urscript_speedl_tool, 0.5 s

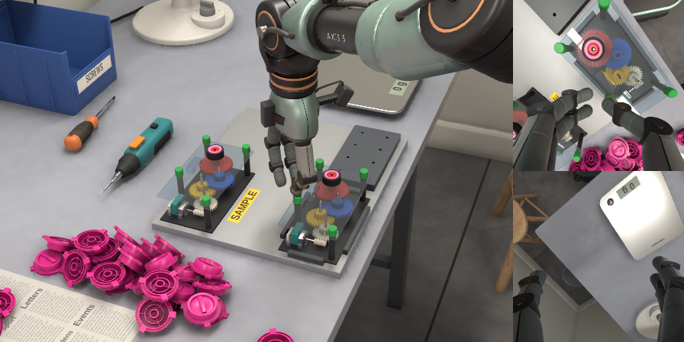R 215 518 1383, 0 100 0, -83 0 -55, 126, tips 0 -75 146, 12 74 147, -12 74 147. L 24 652 871, -2 100 2, 36 3 -93, 10, tips 0 13 143, 12 -15 147, -12 -14 146. Base. Camera 735, -2 59 81, 100 4 0

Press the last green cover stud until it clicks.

speedl(in_tool([-0.002, 0.002, 0.001, 0.00, 0.00, 0.00]), a=5) # right
rq_move(0) # right
set_thumb([0.000, 0.000, 0.000]) # right
set_index([0.000, 0.000, 0.000]) # right
set_middle([0.000, 0.000, 0.000]) # right
speedl(in_tool([0.072, -0.042, -0.095, -0.02, 0.00, 0.00]), a=5) # left
rq_move(169) # left
set_thumb([0.000, 0.014, -0.001]) # left
set_index([0.000, -0.018, 0.000]) # left
set_middle([0.000, -0.019, 0.000]) # left
set_base([0.000, 0.000, 0.000])
